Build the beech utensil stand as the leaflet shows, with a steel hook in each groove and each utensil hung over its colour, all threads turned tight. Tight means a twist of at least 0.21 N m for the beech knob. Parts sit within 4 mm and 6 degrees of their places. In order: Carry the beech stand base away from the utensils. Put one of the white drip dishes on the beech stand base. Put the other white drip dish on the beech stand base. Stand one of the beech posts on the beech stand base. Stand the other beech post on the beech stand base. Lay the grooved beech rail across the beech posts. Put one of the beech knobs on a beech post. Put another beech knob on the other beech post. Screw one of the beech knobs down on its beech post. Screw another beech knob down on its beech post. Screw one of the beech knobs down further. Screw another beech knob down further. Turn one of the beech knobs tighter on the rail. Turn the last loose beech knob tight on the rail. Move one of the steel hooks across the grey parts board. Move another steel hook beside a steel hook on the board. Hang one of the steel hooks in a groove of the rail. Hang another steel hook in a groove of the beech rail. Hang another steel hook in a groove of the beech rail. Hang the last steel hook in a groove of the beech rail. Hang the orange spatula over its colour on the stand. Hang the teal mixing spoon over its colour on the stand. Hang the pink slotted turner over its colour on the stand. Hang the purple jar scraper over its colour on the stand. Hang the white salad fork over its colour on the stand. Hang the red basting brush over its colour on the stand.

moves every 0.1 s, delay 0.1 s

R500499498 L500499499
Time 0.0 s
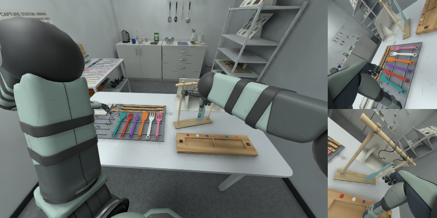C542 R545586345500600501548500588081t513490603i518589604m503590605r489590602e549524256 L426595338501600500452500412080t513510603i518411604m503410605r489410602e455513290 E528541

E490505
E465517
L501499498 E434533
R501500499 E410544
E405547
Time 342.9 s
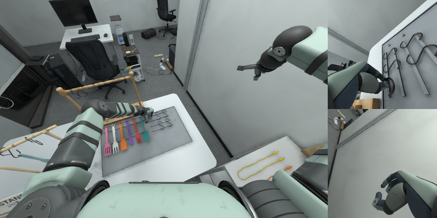C556 R611587356531595502547483587007t515525590i515553592m506536562r492534556e601533270 L474690362501600500437501423000t512465604i514457605m505463557r491465551e433588305 E500555

hold
L500499498
hold
hold
hold
L497494501500499501500
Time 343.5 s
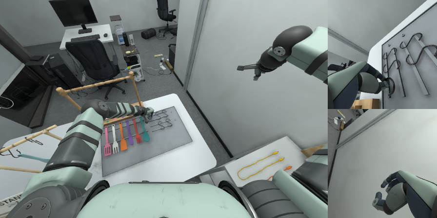C556 R611586356531595502547483587007t515525590i515553592m506536562r492534556e601533271 L474690362501600500437501423000t512465604i514457605m505463557r491465551e433588305 E500555

L495488503t501497499i501505498
L492482505
L490479506
L489477507t500495499i500502499
L490477506
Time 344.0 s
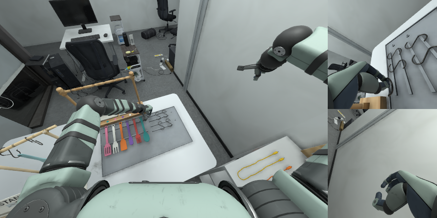C556 R611586356531595502547483587007t515525590i515553592m506536562r492534556e601533271 L471682365500600500437500422000t513465604i514458605m505463557r491465551e430580306 E500555

L493474504
L494469502499499500500
L491466499498495500500t501497499
L487466497497490500500
L482470496496485501500e486475493
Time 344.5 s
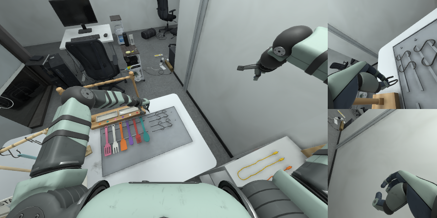C556 R611587356531595502547483587007t515525590i515553592m506536562r492534556e601533270 L466667367500600498441499419000t512464604i514456605m505463557r491465551e425566304 E500555

L479476495495483501500e489480494
L476478495495482501500e489482493
L476479496495481501500e492484494
L477479495495481500500e494484494
L477479495495482500500e495484494
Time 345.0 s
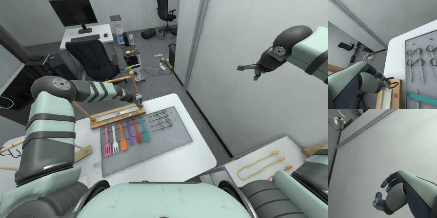C556 R611586356531595502547483587007t515525590i515553592m506536562r492534556e601533271 L455654365500599490470490405000t512465604i514456605m505463557r491465551e419555301 E500555

L477478495495482501500
L477479495496481501500
L477480495497481500500
L477480495498481500500
L478479495499481501500
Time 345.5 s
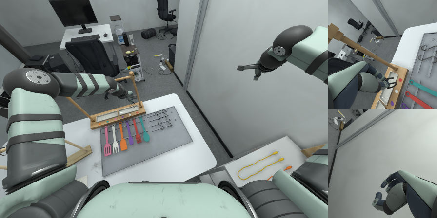C556 R611586356531595502547483587007t515525590i515553592m506536562r492534556e601533271 L443644363505598483503483402000t512465604i514456605m505463557r491465551e415547296 E500555

L479480494499481501500
L479480494500481500500
L479481494500481500500
L479481495501481501500
L479481495501481501500
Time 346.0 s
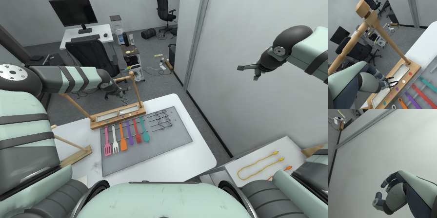C556 R611586356531595502547483587007t515525590i515553592m506536562r492534556e601533271 L432633360510598485538482409000t512465604i514456605m505463557r491465551e413540292 E500555

L480481495502482501500
L480482494502482501500
L481482494503481501500
L481482494503481501500
L481482494504481501500
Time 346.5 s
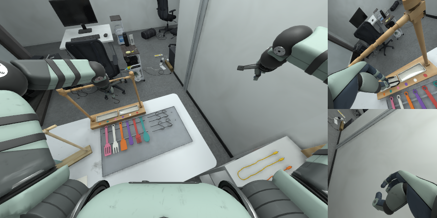C556 R611586356531595502547483587007t515525590i515553592m506536562r492534556e601533271 L422624359512599493567487427000t512465604i514456605m505463557r491465551e412536288 E500555

L480482494504482501500e497497496
L481483494504482501500
L481483494505482501500
L482483494506482501500
L482483494506482501500
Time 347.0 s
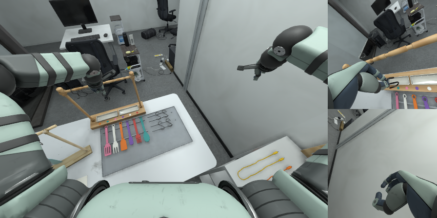C556 R611586356531595502547483587007t515525590i515553592m506536562r492534556e601533271 L411615356511599506588493452000t512465604i514456605m505463557r491465551e411533286 E500555

L483482494506482501500
L483483494506482501500e509491499
L483483495507482501500e512489499
L483483495507483502500e513490499
L483483494507483502500e512491499
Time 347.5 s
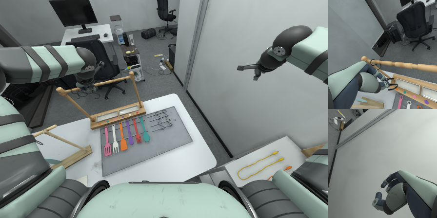C556 R611586356531595502547483587007t515525590i515553592m506536562r492534556e601533271 L402606355505598521599498483000t512465604i514456605m505463557r491465551e414528284 E500555

L483484494508483502500e513491500
L483484494508482501500e513493501
L483484494508482501500e515494502
L483485495507483502500e512497503
L484490496507483502500e511500506
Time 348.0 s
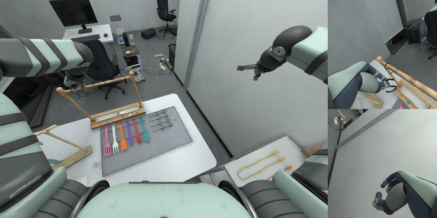C556 R611586356531595502547483587007t515525590i515553592m506536562r492534556e601533271 L393597353494594534599501515000t512465604i514456605m505463557r491465551e420523283 E500555

L485503499506485501500e510506511
L487514502505489501500e507512514
L492518503503494501500
L496516502
L498508500
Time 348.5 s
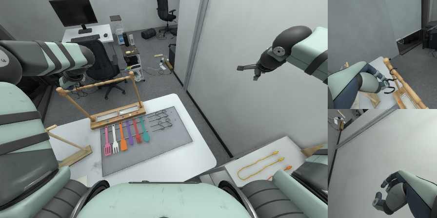C556 R611587356531595502547483587007t515525590i515553592m506536562r492534556e601533271 L386602354485591540594500535000t512465604i514456605m505463557r491465551e422528288 E500555

hold
hold
hold
L499501504500499500500
L498502509500497500500
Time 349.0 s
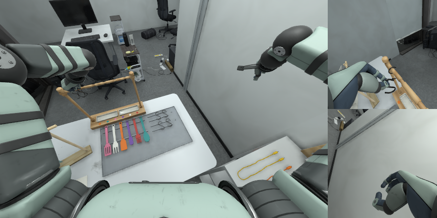C556 R611586356531595502547483587007t515525590i515553592m506536562r492534556e601533271 L386603354485590540594500535000t512465604i514456605m505463557r491465551e423529289 E500555

L497503512500496500500
L496504513500496500500
L496505511500497500500
L497506507
L498506504
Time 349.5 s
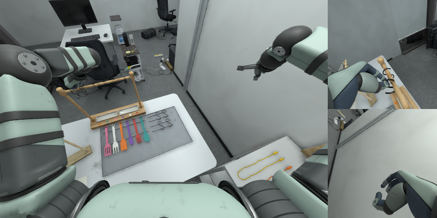C556 R611587356531595502547483587007t515525590i515553592m506536562r492534556e601533270 L384605361482591538591500541000t512465604i514456605m505463557r491465551e427536295 E500555

L498505502
hold
L499500500
hold
hold
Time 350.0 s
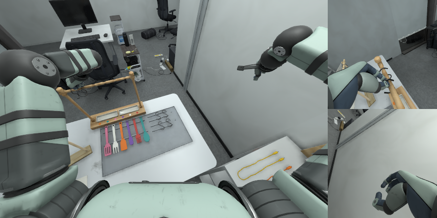C556 R611586356531595502547483587007t515525590i515553592m506536562r492534556e601533271 L384607363483591539591500541000t512465604i514456605m505463557r491465551e427538296 E500555

Lt501501500i500499500
hold
Li500499500
Lt501501500i500499500
hold
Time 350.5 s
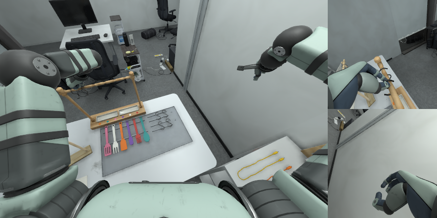C556 R611586356531595502547483587007t515525590i515553592m506536562r492534556e601533271 L384607363482591539591500541000t512466605i514455605m505463557r491465551e427538296 E500555

hold
Lt500501500i500499500
hold
hold
Lt500501500i500499500
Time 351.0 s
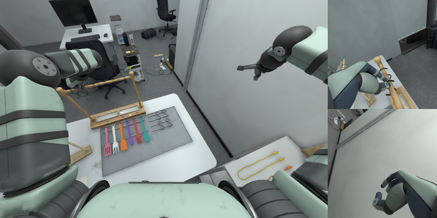C556 R611586356531595502547483587007t515525590i515553592m506536562r492534556e601533271 L384607363482591539591500541000t512467605i514454605m505463557r491465551e427538296 E500555

hold
Li500499500
Lt500501500
Li500499500
hold
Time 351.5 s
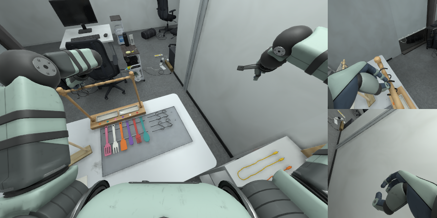C556 R611586356531595502547483587007t515525590i515553592m506536562r492534556e601533271 L384607362482591539591500541000t512469605i514453605m505463557r491465551e427538296 E500555

Lt500501500i500499500
L500500498
hold
Li500499500
Lt500501500
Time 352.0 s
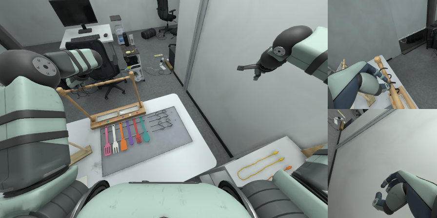C556 R611586356531595502547483587007t515525590i515553592m506536562r492534556e601533271 L384607362482591539591500541000t512470605i514452605m505463557r491465551e427538296 E500555

hold
Li500499500
Lt500501500
hold
Lt500501500i500499500
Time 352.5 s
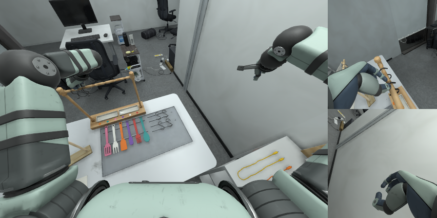C556 R611586356531595502547483587007t515525590i515553592m506536562r492534556e601533271 L384607362482591539591500541001t512471605i514451605m505463557r491465551e427538296 E500555

Lt500501500
Lt500501500
Lt501503500i499497500m500500505r500501504
hold
hold
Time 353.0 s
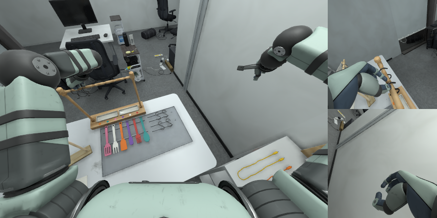C556 R611586356531595502547483587007t515525590i515553592m506536562r492534556e601533271 L384607362482591539591500541003t512473605i514449605m505464560r491466553e427538296 E500555

hold
L500497498r500500501
L501491496
L502483493
L505474490500501499500
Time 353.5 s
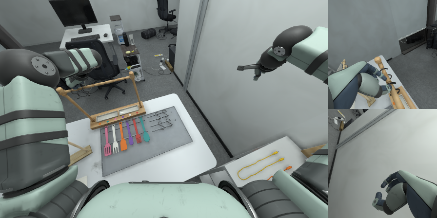C556 R611586356531595502547483587007t515525590i515553592m506536562r492534556e601533270 L384605362482591539591500541006t513474605i513448605m505463562r491466556e427535294 E500555

L510474489498504500500
L517489493496511501500
L522506498495516501500
L523516502494518501500
L522519503493519501500
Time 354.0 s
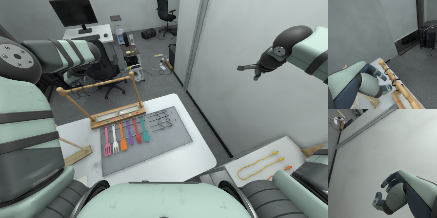C556 R611586356531595502547483587007t515525590i515553592m506536562r492534556e601533271 L392600359488593536597503524006t513474605i513448605m505463562r491466556e428528290 E500555

L523519503494519501500
L523519502494519501500
L523518501494518501500
L523519501494518501500
L523519502494519501500
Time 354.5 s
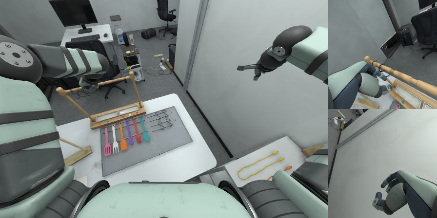C556 R611586356531595502547483587007t515525590i515553592m506536562r492534556e601533271 L405610361497596527599506489006t513474605i513448605m505463562r491466556e429528290 E500555

L524520503494519501500
L524521502494519501500
L523521502494519501500
L523520502494519501500
L524521501494518501500
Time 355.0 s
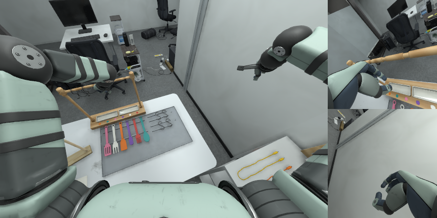C556 R611586356531595502547483587007t515525590i515553592m506536562r492534556e601533271 L418622362502599516589506455006t513474605i513448605m505463562r491466556e432531293 E500555

L524522501495518501500
L524523501495519501500
L524522501495519502500
L524523501495519502500
L524524501495519501500
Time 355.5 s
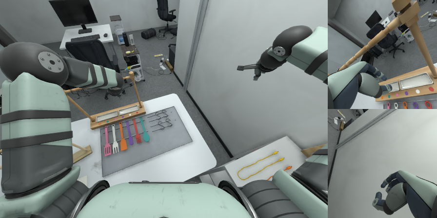C556 R611586356531595502547483587007t515525590i515553592m506536562r492534556e601533271 L432634363502600505568502427006t513474605i513448605m505463562r491466556e436536297 E500555

L525524501495519501500
L525524501495519501500
L525524500496519501500
L525525501496519501500
L525525501497519501500
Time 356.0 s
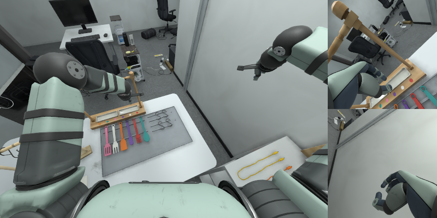C556 R611586356531595502547483587007t515525590i515553592m506536562r492534556e601533271 L445647363500600495539496408006t513474605i513448605m505463562r491466556e441544301 E500555

L525525501498519501500
L525525501498519500500
L526526501499520500500
L525526501500520499500
L525525502500520499500
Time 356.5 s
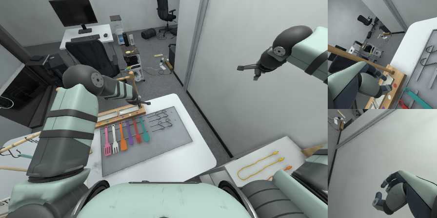C556 R611586356531595502547483587007t515525590i515553592m506536562r492534556e601533271 L460661364496600492504492400006t513474605i513448605m505463562r491466556e446555305 E500555

L525526502501520499500
L525526502501519498500
L525526502502519498500
L525525502502520498500
L525525501503520497500
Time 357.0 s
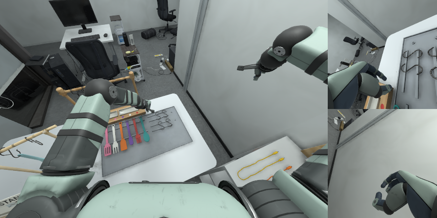C556 R611586356531595502547483587007t515525590i515553592m506536562r492534556e601533270 L473675366496600495468494405006t513474605i513447605m505463562r491466556e450570307 E500555

L524525502503519497500
L522523502502517497500
L517517501501514498500
L510511499501509499500
L504504499
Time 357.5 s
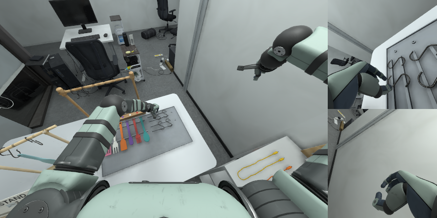C556 R611586356531595502547483587007t515525590i515553592m506536562r492534556e601533270 L485687367500600499441499419006t513474605i513447605m505463562r491466556e452585306 E500555

hold
hold
hold
hold
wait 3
L498504499501501500500t500499500i500499500
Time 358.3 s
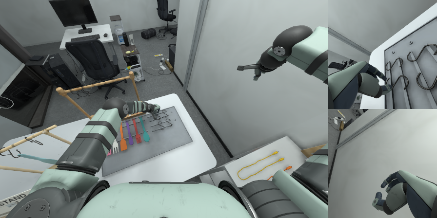C556 R611586356531595502547483587007t515525590i515553592m506536562r492534556e601533270 L486688367500600500440500420006t513474605i513447605m505463562r491466556e452586306 E500555

L498511499t500495499i500503499m500500499r500500499
L498519498t500499500i499500500m500500501r501500500
L499522498t500497499i500501500m500500499r500500499
L499519498t500497499i500502500m500500498r500499498
L499512498t500501500i500500501m499500500r499500500
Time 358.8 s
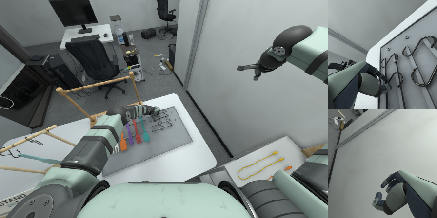C556 R611586356531595502547483587007t515525590i515553592m506536562r492534556e601533270 L485697367500600500439500420002t513471604i513449605m505463561r492466555e452598303 E500555

Lm500500501r500500501
hold
L499501498
hold
hold
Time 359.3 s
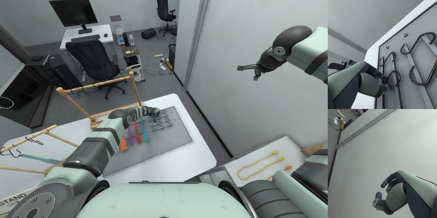C556 R611586356531595502547483587007t515525590i515553592m506536562r492534556e601533271 L485698368500600501439501420003t513472604i513451605m505463562r492466556e452600302 E500555

L499500497t500499500i500501500
L499498497t500496500i500504500
hold
Lt500496500i501505500
Lt500496500i501505499
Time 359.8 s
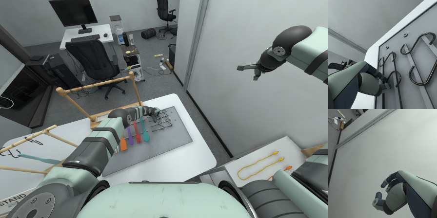C556 R611587356531595502547483587007t515525590i515553592m506536562r492534556e601533270 L485698368500600500440500420000t513469604i513453606m505463562r492466556e452599302 E500555

Lt500496500
Lt500499500i500502500
L499499499t500497499i500504499m500500499r500500499
L499500499m500500497r500500498
L499502499t501495498i501506498
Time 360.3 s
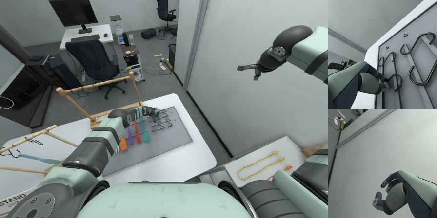C556 R611586356531595502547483587007t515525590i515553592m506536562r492534556e601533271 L485698368500600500440500420000t513468605i514456606m505463561r492466555e453599302 E500555

L499502498m500500497r500500497
Li501504499m500500498
L499500498m500500498
L499498498r500499499
hold
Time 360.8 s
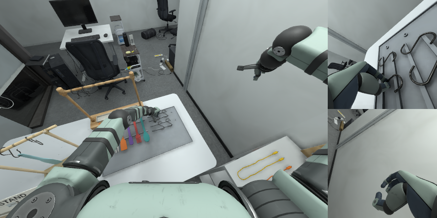C556 R611587356531595502547483587007t515525590i515553592m506536562r492534556e601533271 L485698368500600500440500420000t513468604i514457606m505463558r492466552e453599302 E500555

hold
hold
L499498498
L499497498
L499494499
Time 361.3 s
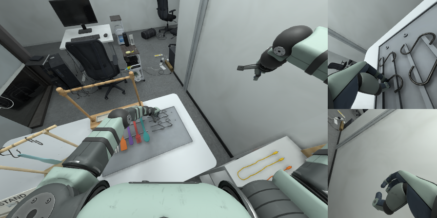C556 R611586356531595502547483587007t515525590i515553592m506536562r492534556e601533271 L485698368500600500439500420000t513468604i514457606m505463558r492465551e453599303 E500555

L499491499
L499486498
L499483498
L499484499
L499488498
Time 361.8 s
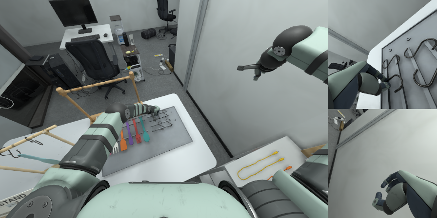C556 R611586356531595502547483587007t515525590i515553592m506536562r492534556e601533271 L485691368500600501439500420000t513468604i514457606m505463558r492465551e452590305 E500555

L499493498
hold
hold
L494499496500503499500
L488499492500507499500
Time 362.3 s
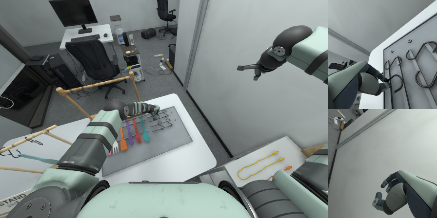C556 R611587356531595502547483587007t515525590i515553592m506536562r492534556e601533270 L484690367500600500438500421000t513468604i514457606m505463558r492465551e451588306 E500555

L481499488500512500500
L477499485499516500500
L475499484499517500500
L475499484500518500500
L475498484500518500500
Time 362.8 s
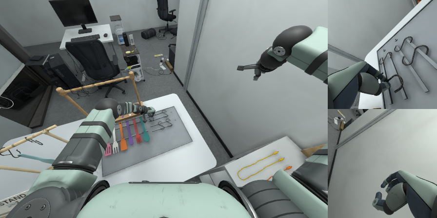C556 R611586356531595502547483587007t515525590i515553592m506536562r492534556e601533270 L473690361500600500419500441000t513468604i514457606m505463558r492465551e443587306 E500555

L475498484500518500500
L476498484500517500500
L476499484500517500500
L475499484499517500500t502495499
L475499484499518499500
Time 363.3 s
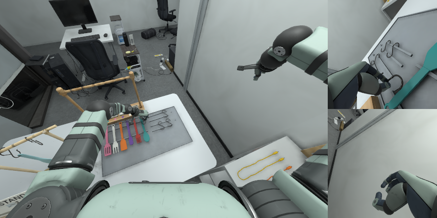C556 R611586356531595502547483587007t515525590i515553592m506536562r492534556e601533271 L461689353500600500405500470000t513468604i514457606m505463558r492465551e435590305 E500555

L476498484500518499500
L477499484500516500500
L481499487500513500500
L487499490500510500500
L494498494
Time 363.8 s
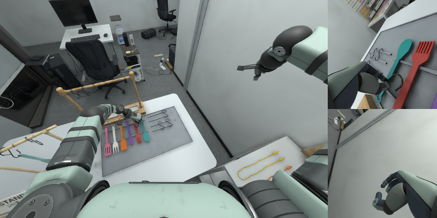C556 R611586356531595502547483587007t515525590i515553592m506536562r492534556e601533271 L450689347501600500400501496000t514467604i514457606m505463558r492465551e427596302 E500555

hold
hold
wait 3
L501499498
hold
hold
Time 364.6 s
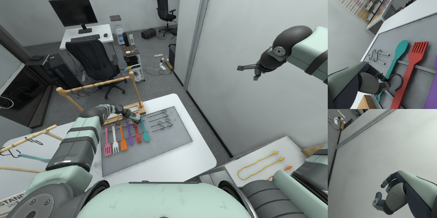C556 R611586356531595502547483587007t515525590i515553592m506536562r492534556e601533271 L450689346501600500400501497000t514467604i514457606m505463558r492465551e427596302 E500555

hold
L503505498500504500500
L503511498500508500500
L501516497500508501500
L500518498500507501500
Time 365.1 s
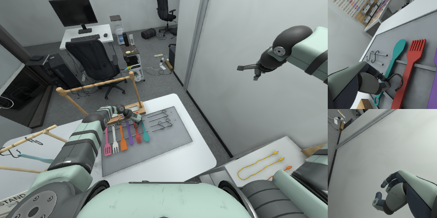C556 R611586356531595502547483587007t515525590i515553592m506536562r492534556e601533271 L450694347500600500400500506000t514467604i514457606m505463558r492465551e427607297 E500555

L500514498
L500508497
L500503498t499496499
Lt498497499i500504498
hold
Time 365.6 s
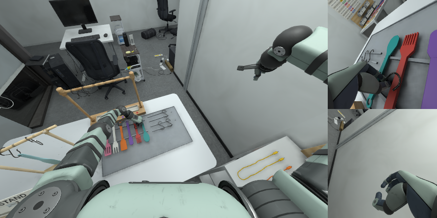C556 R611586356531595502547483587007t515525590i515553592m506536562r492534556e601533271 L450698347500600500400500509000t514466604i514458605m505463558r492465551e428613294 E500555

hold
hold
Le499496503
Le498490506
Lt500496499e497488507
